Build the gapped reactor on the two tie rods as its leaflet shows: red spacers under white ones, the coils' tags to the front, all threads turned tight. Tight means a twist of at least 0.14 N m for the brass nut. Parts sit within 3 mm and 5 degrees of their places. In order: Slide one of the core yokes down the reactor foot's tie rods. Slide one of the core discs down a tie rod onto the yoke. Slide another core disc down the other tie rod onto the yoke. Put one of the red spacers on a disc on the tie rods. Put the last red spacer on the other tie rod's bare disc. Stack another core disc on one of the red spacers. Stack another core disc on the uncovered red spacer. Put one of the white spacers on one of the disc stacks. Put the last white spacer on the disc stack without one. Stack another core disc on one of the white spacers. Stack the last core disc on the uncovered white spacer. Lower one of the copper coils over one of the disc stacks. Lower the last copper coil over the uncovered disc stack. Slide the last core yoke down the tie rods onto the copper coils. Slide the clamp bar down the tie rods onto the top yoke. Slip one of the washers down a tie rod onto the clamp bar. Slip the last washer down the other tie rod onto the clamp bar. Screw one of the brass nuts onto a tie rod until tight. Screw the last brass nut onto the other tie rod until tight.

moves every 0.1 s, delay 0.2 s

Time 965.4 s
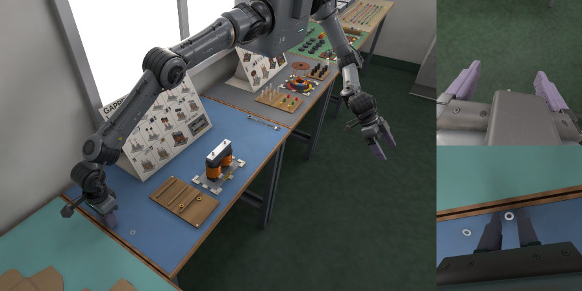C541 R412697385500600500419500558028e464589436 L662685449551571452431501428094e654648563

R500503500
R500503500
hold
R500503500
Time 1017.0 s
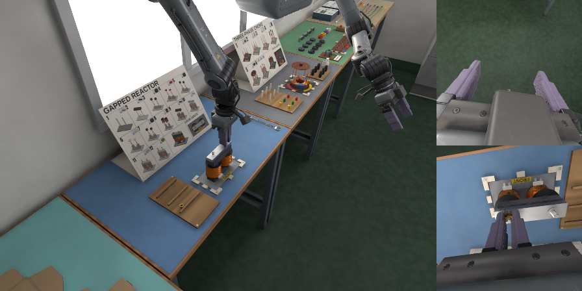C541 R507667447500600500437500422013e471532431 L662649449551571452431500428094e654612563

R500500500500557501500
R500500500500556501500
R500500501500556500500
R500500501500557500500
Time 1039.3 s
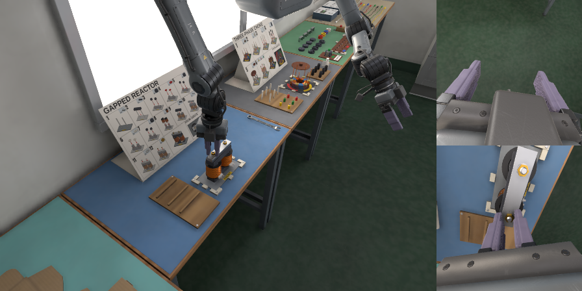C541 R496667433500600500598500482020e466527435 L662649449551571452431501428094e654612563

hold
R500500500500476500500
R500500500500452500500
R500500500500444500500
R500500500499444500500
R500500500499444500500
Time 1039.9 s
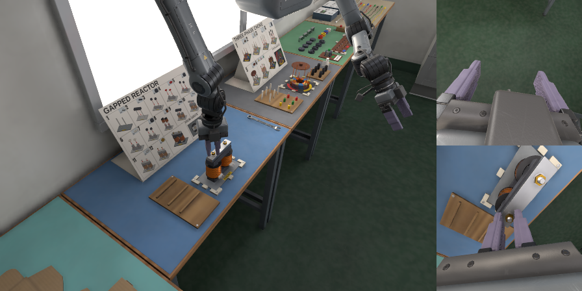C541 R496667433500600501596500528020e467527435 L662649449551571452431501428094e654612563

R500500500500444500500
R500500500500443500500
R500500500500443500500
R500500500500444500500
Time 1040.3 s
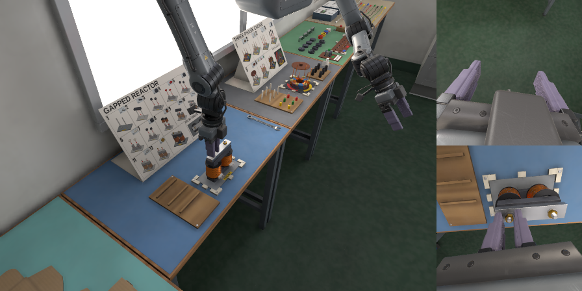C541 R496667433500600500550500587020e468526434 L662649449551571452431501428094e654612563

R500500500500444500500
R500500500500443500500
R500500500500443500500
R500500500500444500500
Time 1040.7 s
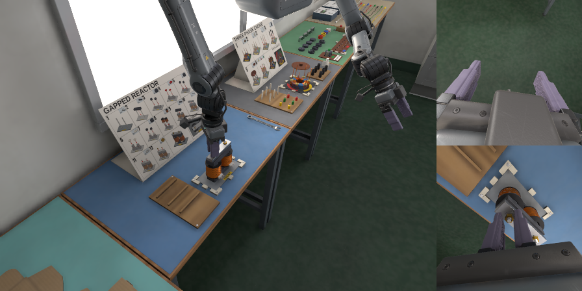C541 R496667433500600500466500594020e470526433 L662649449551571452431501428094e654612563

R500500500500444500500e507497495
R500500500500444500500
R500500500500444499500
R500500500500444499500
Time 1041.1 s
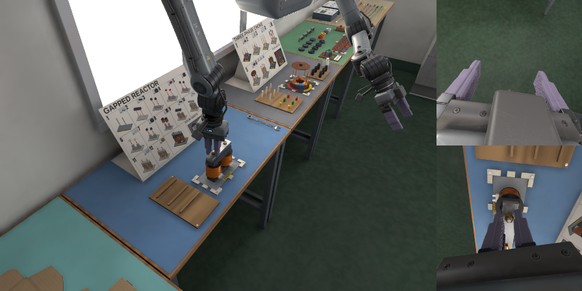C541 R496667433500600500406500534020e472525431 L662649449551571452431501428094e654612563

R500500500499443500500
R500499500500443500500
R500500500500444500500
R500500499500444500500
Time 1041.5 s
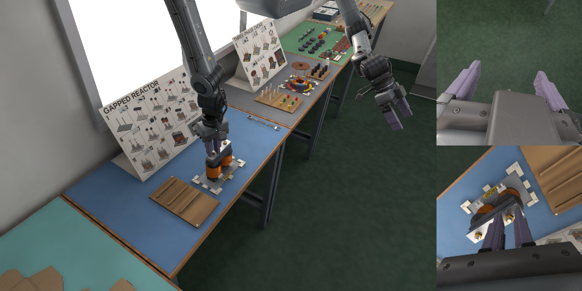C541 R496667433500600500420500440020e474524430 L662649449551571452431501428094e654612563

R500500500500444500500
R500500500500443499500
R500500500500447500490
R500500500500468500500
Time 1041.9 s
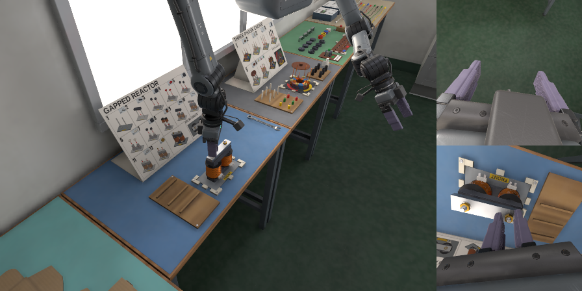C541 R496667433500600500494500400020e476524429 L662649449551571452431501428094e654612563

hold
R499500500500499500500
hold
hold
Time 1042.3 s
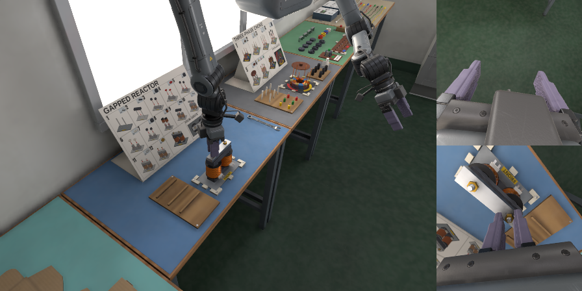C541 R496667433500600500533500405014e478523428 L662649449551571452431501428094e654612563

R500500500500504500500
R500500500500524500500
R500500500500545500500
R500500500500554500500
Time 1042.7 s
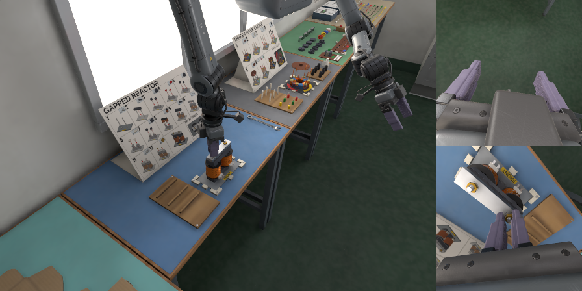C541 R496667433500600500530500405014e478523428 L662649449551571452431501428094e654612563

R500500500500557500500
R500500500500557500500
R500500500500556500500
R500500500500556500500
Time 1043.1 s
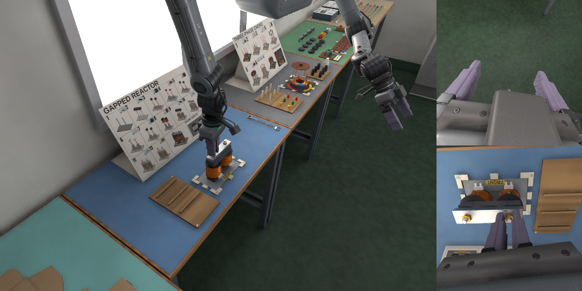C541 R496667433500600500445500416014e475524429 L662649449551571452431500428094e654612563

R500500500500557500500
R500500500500557500500
R500500500500556500500
R500500500500556500500
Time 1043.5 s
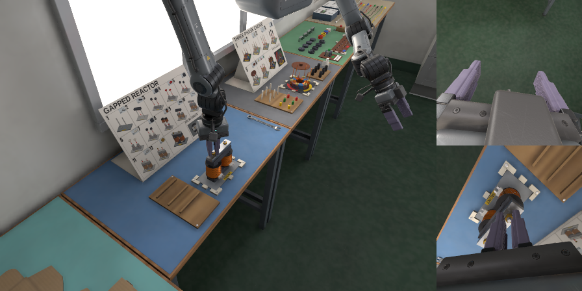C541 R496667433500600500401500488014e472525431 L662649449551571452431500428094e654612563

R500500500500556500500
R500500500501556500500
R500500500500557500500
R500500500500557500500
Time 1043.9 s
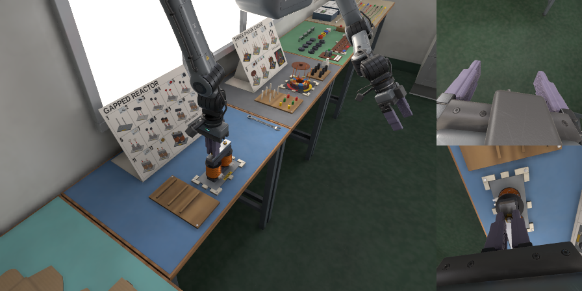C541 R496667433500600500426500568014e470526432 L662649449551571452431500428094e654612563

R500500500500556500500
R500500500500556500500
R500500500500556500500
R500500500500556500500
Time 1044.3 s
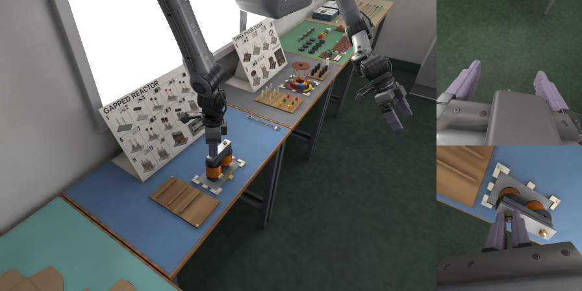C541 R496667433500600500505500600014e469526433 L662649449551571452431500428094e654612563

R500500500500557500500
R500500500500557500500
R500500500500556500500
R500500500500556500500
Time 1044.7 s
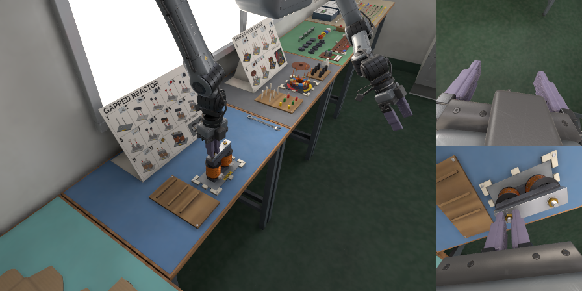C541 R496667433500600500580500560014e468527434 L662649449551571452431501428094e654612563

R500500500500553500510
R500500500500533500506
hold
hold
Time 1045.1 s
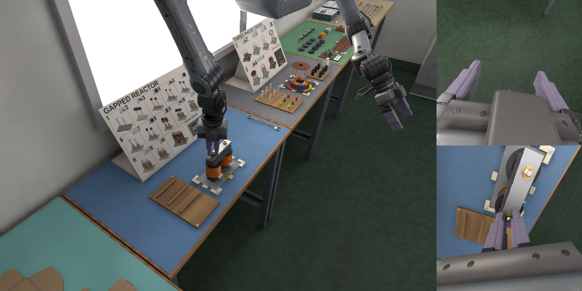C541 R496667433500600500599500485014e466528435 L662649449551571452431501428094e654612563

R500500500500500500500
hold
R500500500500496500500
R500500500500476500500
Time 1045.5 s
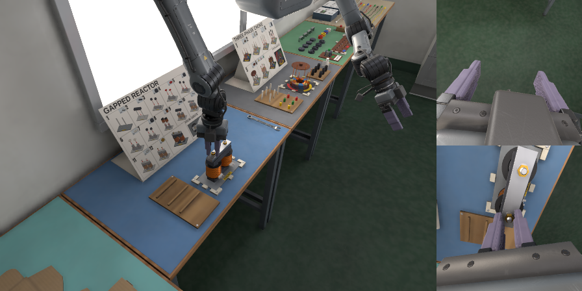C541 R496667433500600500598500481020e466528435 L662649449551571452431501428094e654612563

R500500500500454500500
R500500500500445500500
R500500500500444500500
R500499500500444500500
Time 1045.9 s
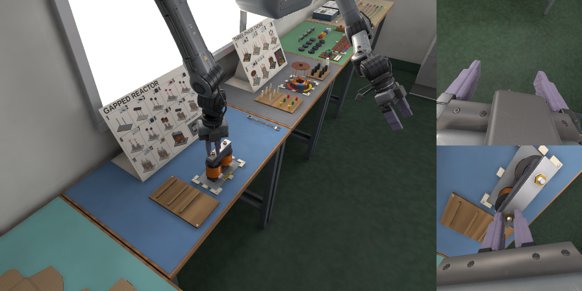C541 R496667433500600500598500518020e467527435 L662649449551571452431501428094e654612563

R500500500500444500500
R500500500500443500500
R500500500500443500500
R500500500500444500500
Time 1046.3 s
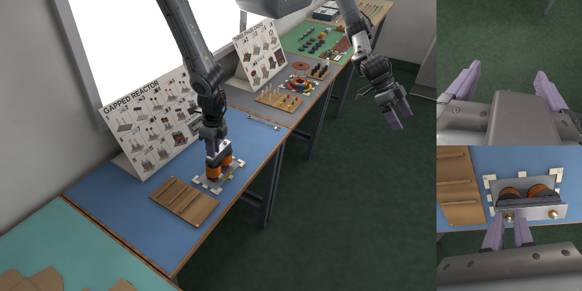C541 R496667433500600500550500587020e468527434 L662649449551571452431501428094e654612563

R500500500500444500500e507497495
R500500500500444500500
R500500500500443500500
R500500500500443500500
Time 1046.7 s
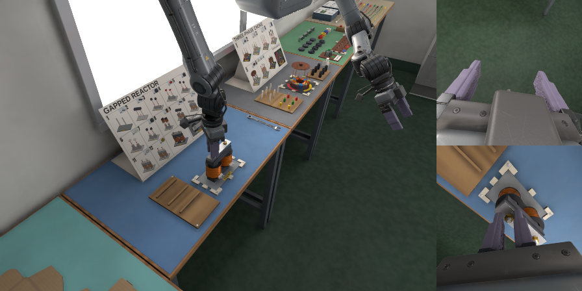C541 R496667433500600500466500594020e470526433 L662649449551571452431501428094e654612563

R500500500500444500500
R500500500500444500500
R500500500500443500500
R500500500500444500500
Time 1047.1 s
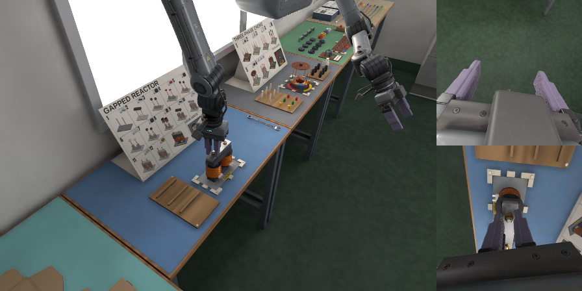C541 R496667433500600500406500534020e472525431 L662649449551571452431501428094e654612563

R500500499500444499500
R500500500500444500500
R499500500500444500500
R500499500500443500500
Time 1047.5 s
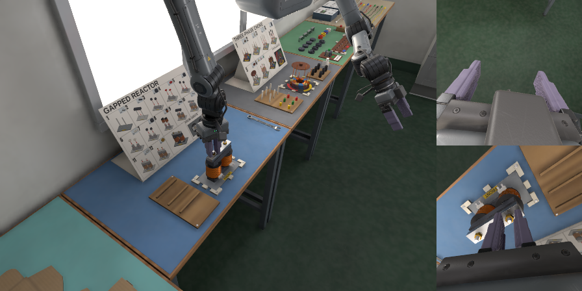C541 R496667433500600500420500441020e474525430 L662649449551571452431501428094e654612563

R500499500500443500500
R500500500500444500500
R500501500500448500490
R500500500500468499500
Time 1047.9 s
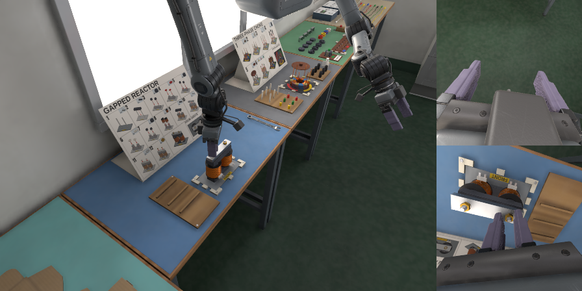C541 R496667433500600500494500400020e476524429 L662649449551571452431501428094e654612563

R500500500500489500500
hold
R500500500
hold
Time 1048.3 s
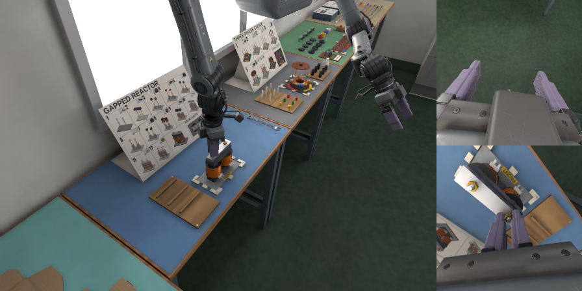C541 R496667433500600500533500406014e477524428 L662649449551571452431501428094e654612563

R500500500500500500496
R500500500500500500505
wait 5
R500500500500524500500
R500500500500549500500
R500500500500556500500
R500500500500556500500
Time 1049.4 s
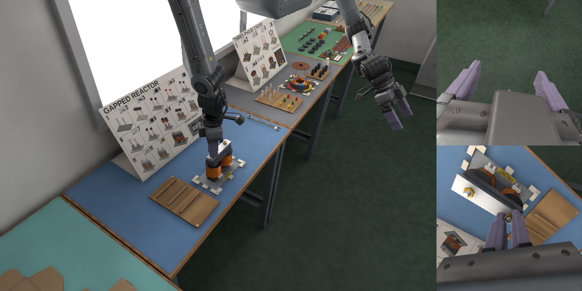C541 R496667433500600500518500402014e477524428 L662649449551571452431501428094e654612563

R500500500500556500500
R500500500500556500500
R500500500500556500500
R500500500500557500500
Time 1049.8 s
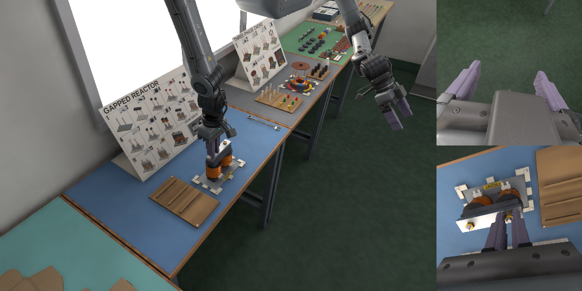C541 R496667433500600500437500423014e474525430 L662649449551571452431500428094e654612563

R500500500500557500500
R500500500500556500500
R500500500500556500500
R500500500500557500500
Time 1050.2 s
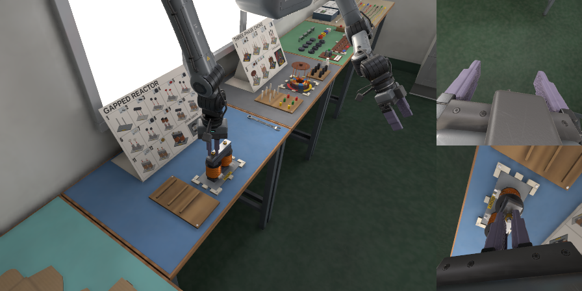C541 R496667433500600500400500499014e472525431 L662649449551571452431500428094e654612563

R500500500500557500500
R500500500500556500500
R500500500500556500500
R500500500500556500500
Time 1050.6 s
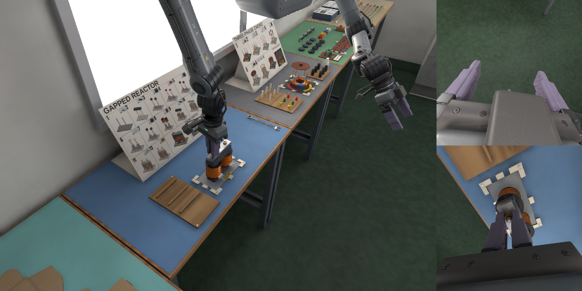C541 R496667433500600500435500576014e470526433 L662649449551571452431500428094e654612563

R500500500500556500500
R500500500500557500500
R500500500501557500500
R500500500501556500500
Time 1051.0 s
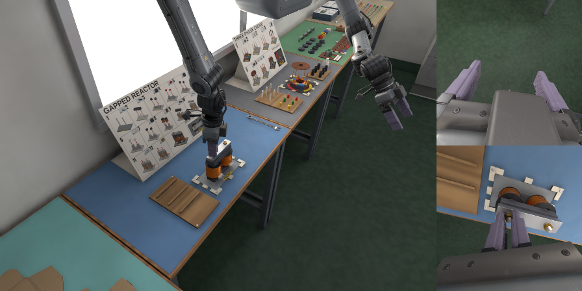C541 R496667433500600500516500599014e468527434 L662649449551571452431500428094e654612563

R500500500500556500500
R500500500500556500500
R500500500500557500500
R500500500500553500510
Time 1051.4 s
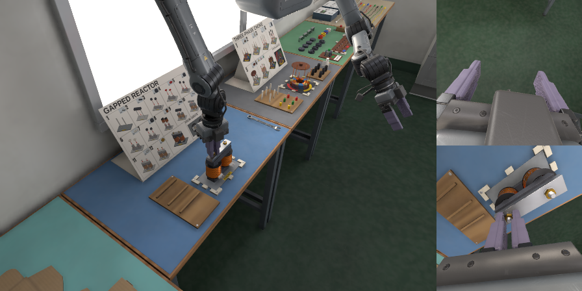C541 R496667433500600500591500542014e467527435 L662649449551571452431501428094e654612563

R500500500500532500506
R500500500500510500500
hold
R500500500500500500500
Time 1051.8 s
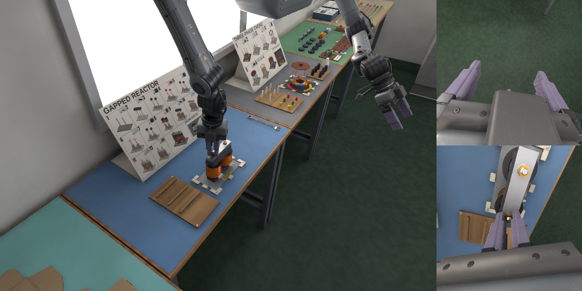C541 R496667433500600500598500482014e466528435 L662649449551571452431500428094e654612563

hold
R500500500500496500500
R500500500500476500500
R500500500500454500500
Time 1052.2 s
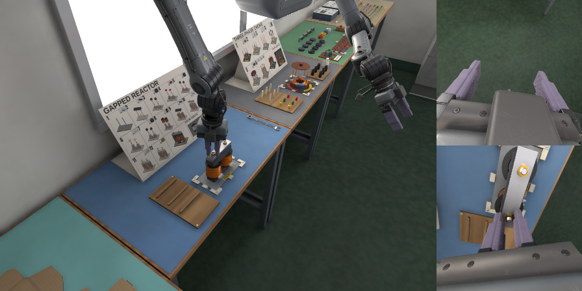C541 R496667433500600500598500482020e466528435 L662649449551571452431501428094e654612563

R500500500500445500500
R500500500500444500500
R500500500500444500500
R500500500500444500500
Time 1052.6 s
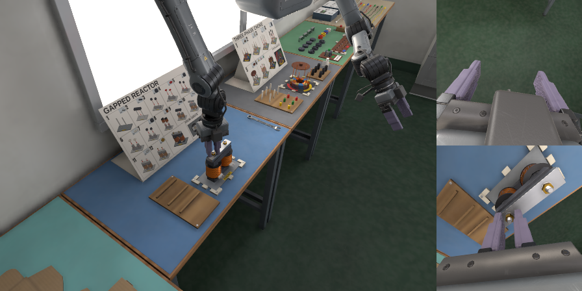C541 R496667433500600500592500539020e467527435 L662649449551571452431501428094e654612563

R500500500500444500500
R500500500500443500500
R500500500500443500500
R500500500500444500500e505496496
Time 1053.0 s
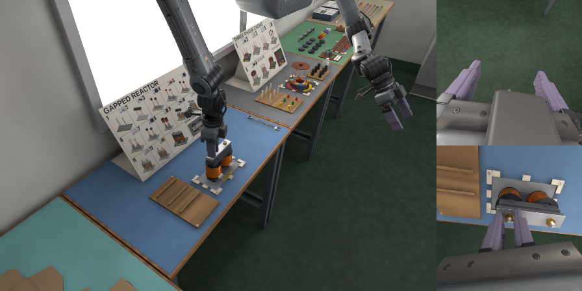C541 R496667433500600500530500595020e468527434 L662649449551571452431501428094e654612563

R500500500500444500500
R500500500500443500500
R500500499500443500500
R500500500500444500500
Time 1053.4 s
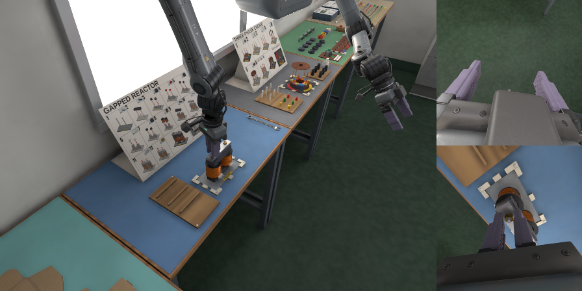C541 R496667433500600500437500578020e470526432 L662649449551571452431501428094e654612563

R500499500500444500500
R499500500500444500500
R500500500500444499500
R500500500500443499500
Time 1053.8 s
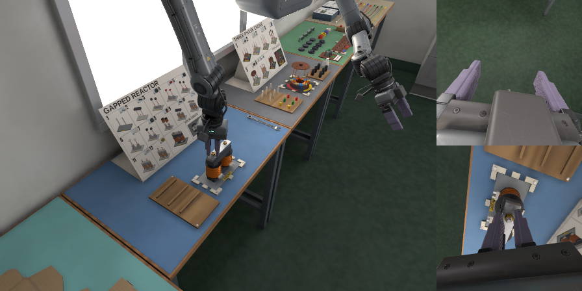C541 R496667433500600500400500502020e472525431 L662649449551571452431501428094e654612563

R500500500500443500500
R500500500500444500500
R500500500500444500500
R500500500500444500500
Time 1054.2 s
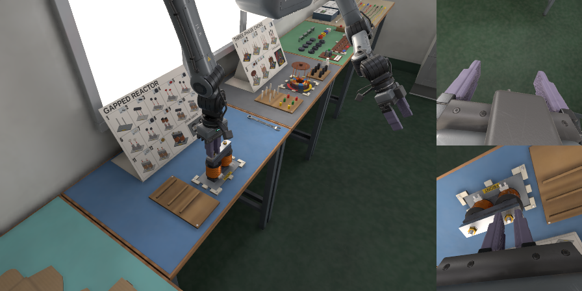C541 R496667433500600500435500424020e474525430 L662649449551571452431501428094e654612563

R500500500500444500500e508497495
R500500500500447499490
R500500500500467499500
hold
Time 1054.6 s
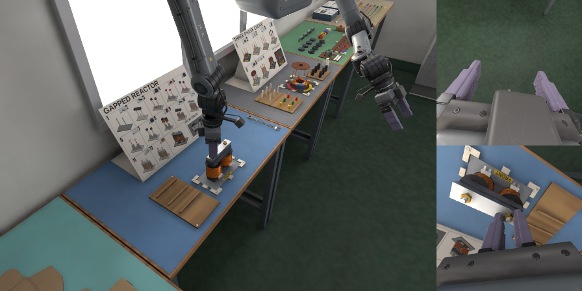C541 R496667433500600500505500400020e476524428 L662649449551571452431501428094e654612563

hold
hold
hold
R500500500500504500496
R500500500500524500505
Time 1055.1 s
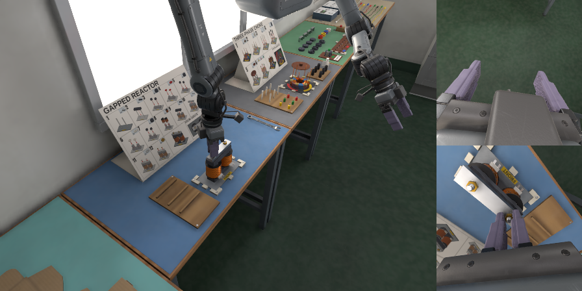C541 R496667433500600500533500406014e477524428 L662649449551571452431501428094e654612563

R500500500500546501500
R500500500500555501500
R500500500500556500500
R500500500500556500500
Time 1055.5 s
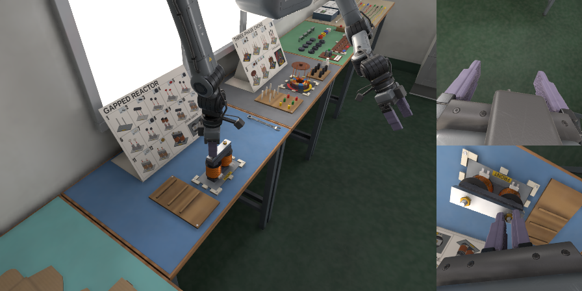C541 R496667433500600500486500401014e476524429 L662649449551571452431501428094e654612563

R500500500500556500500
R500500500500556500500
R500500499500556500500
R500500499500557500500
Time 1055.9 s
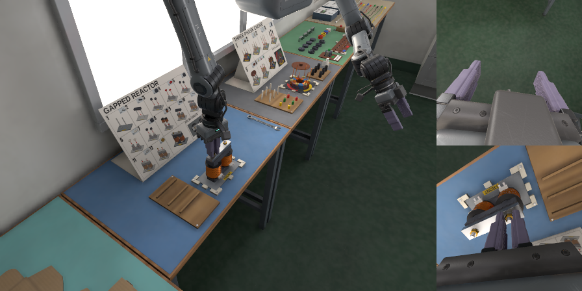C541 R496667433500600500422500438014e473525430 L662649449551571452431500428094e654612563

R500500499500557500500
R500500499500556500500
R500500500500556501500
R499500500500556501500
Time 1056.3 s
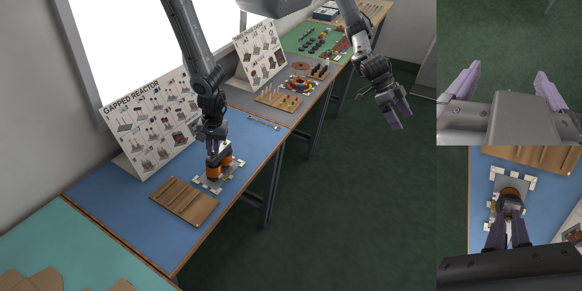C541 R496667433500600501405500531014e471526432 L662649449551571452431501428094e654612563

R499500500500557500500
R499500500500557500500
R499500500500556501500
R499500500500556501500
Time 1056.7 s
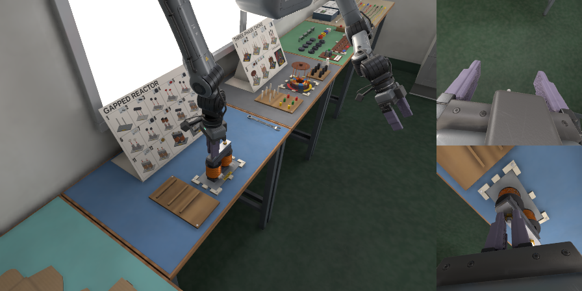C541 R496667433501600500463500593014e470526433 L662649449551571452431501428094e654612563

R499500500500556500500
R499500500500556500500
R499500500500557500500
R499500500500557500500
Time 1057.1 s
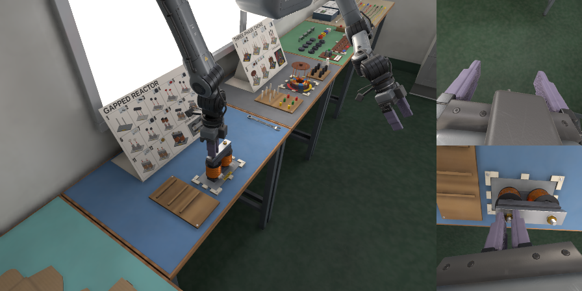C541 R496667433500600500547500588014e468527434 L662649449551571452431501428094e654612563

R499500500501556500500
R500500500501556500500
R500500500500553500510
R500500500500532500506
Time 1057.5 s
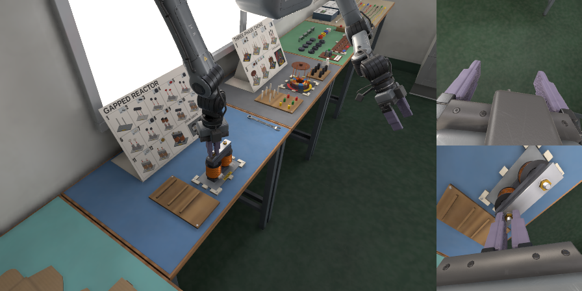C541 R496667433500600500598500521014e467528435 L662649449551571452431501428094e654612563

R500500500500510500500
hold
R500500500500500500500
R500500500
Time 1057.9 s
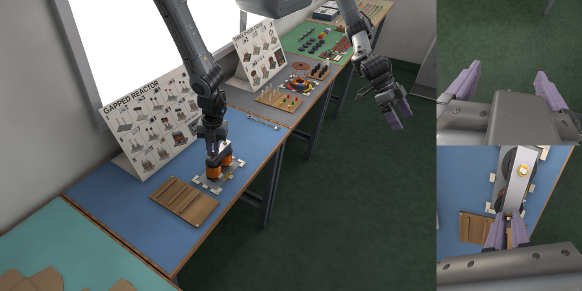C541 R496667433500600500598500482021e466528435 L662649449551571452431501428094e654612563

hold
hold
R500500500500476500500
R500500500500452500500
R500500500500444500500
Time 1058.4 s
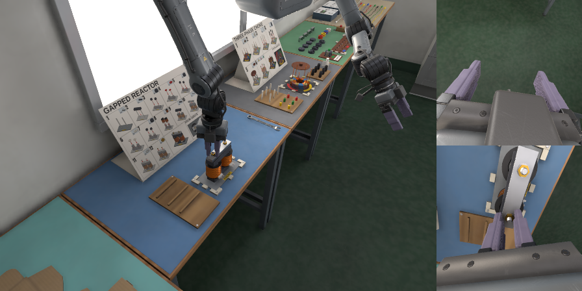C541 R496667433500600500598500481020e466528435 L662649449551571452431501428094e654612563

R500500500500444500500
R500500500500444500500
R500500500500443500500
R500500500500443500500
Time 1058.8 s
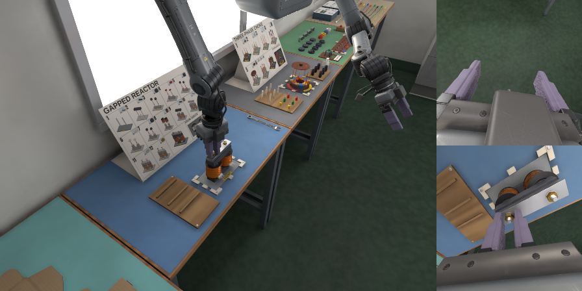C541 R496667433500600500575500566020e467528435 L662649449551571452431501428094e654612563

R500500500500444500500
R500500500500444500500
R500500500500443500500
R500500500500443500500
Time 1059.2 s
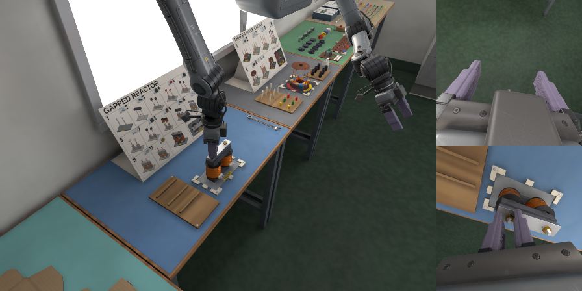C541 R496667433500600500509500600020e469527434 L662649449551571452431501428094e654612563

R500499500500444499500
R500500500500444500500e507497495
R500500500500444500500
R500500500500444500500
